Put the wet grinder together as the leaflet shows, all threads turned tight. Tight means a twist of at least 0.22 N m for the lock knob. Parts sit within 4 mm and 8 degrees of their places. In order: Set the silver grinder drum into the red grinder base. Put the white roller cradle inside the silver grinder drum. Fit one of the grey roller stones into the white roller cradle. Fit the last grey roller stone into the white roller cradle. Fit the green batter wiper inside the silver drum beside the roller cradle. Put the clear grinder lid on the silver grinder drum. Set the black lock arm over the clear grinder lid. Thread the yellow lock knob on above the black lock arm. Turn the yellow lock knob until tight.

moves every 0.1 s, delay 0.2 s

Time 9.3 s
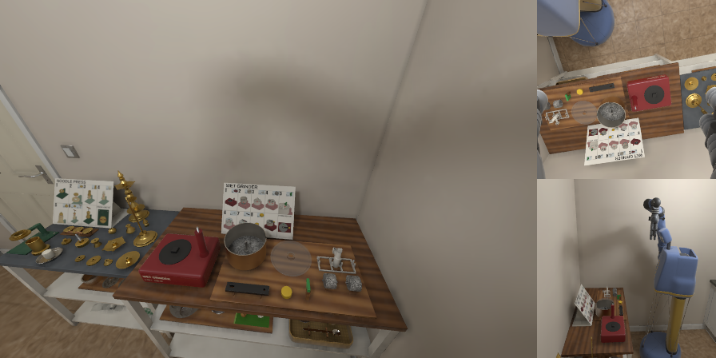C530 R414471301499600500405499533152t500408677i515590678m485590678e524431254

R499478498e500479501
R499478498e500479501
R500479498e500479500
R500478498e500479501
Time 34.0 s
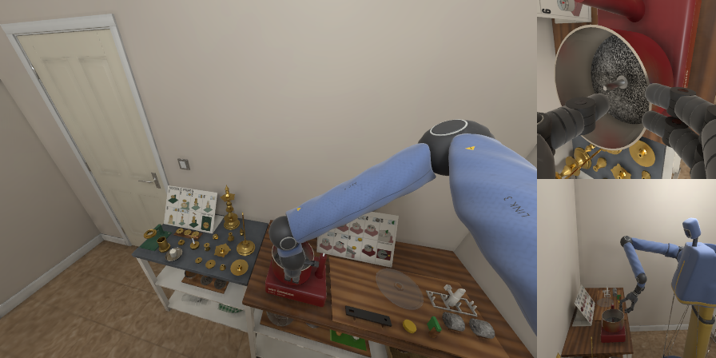C530 R529670370515585551475553419034t500471677i515528678m485528678e599535342

R557499496497513504500e559500470
R555502496497513505500e559504467
R555504496497513505500e556505465
R555505497497513504500
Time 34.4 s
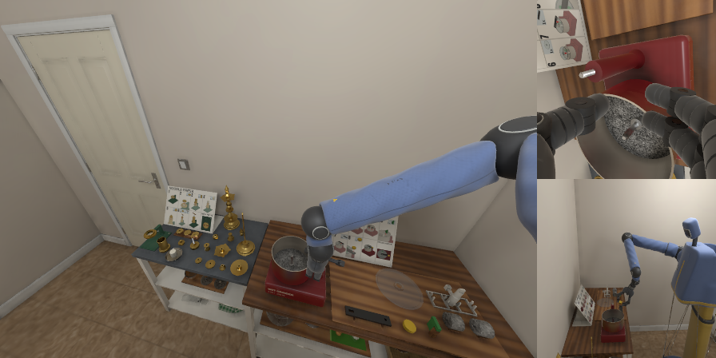C530 R552668369518588544457547423034t500471677i515528678m485528678e621531331

R555506497497513504500
R555506497497513504500
R556505497498513504500e547507458
R556505496498512504500e542506458
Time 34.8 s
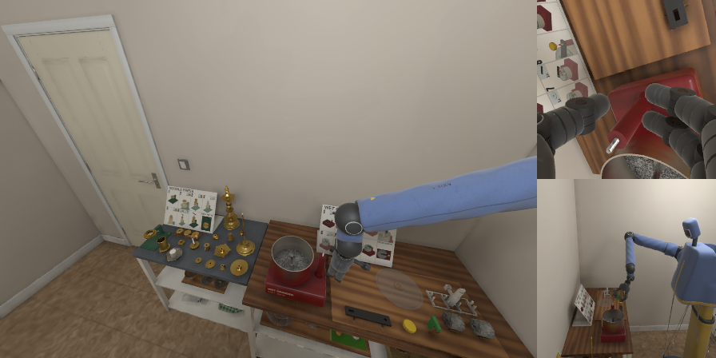C530 R572671368519591538442541430034t500471677i515528678m485528678e643533317

R556505497498512504500e539507458
R556506497497513504500e536509459
R555505497497513504500e534512459
R555505497497513504500e535524456
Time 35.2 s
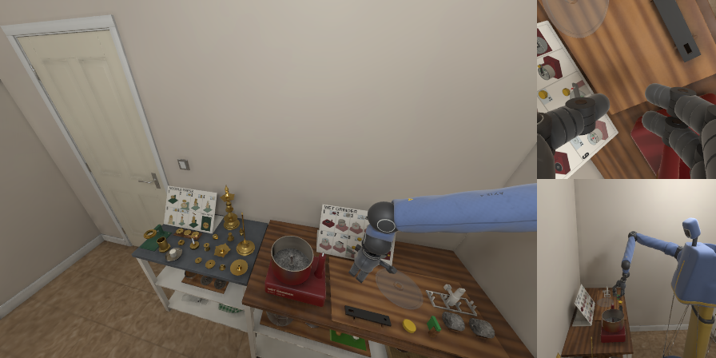C530 R599674367520593530426534442034t500471677i515528678m485528678e661535300

R556505497497513504500e532526457
R556506497498513504500e525518462
R556505497498512504500e520510466
R556505497498513504500e517508469
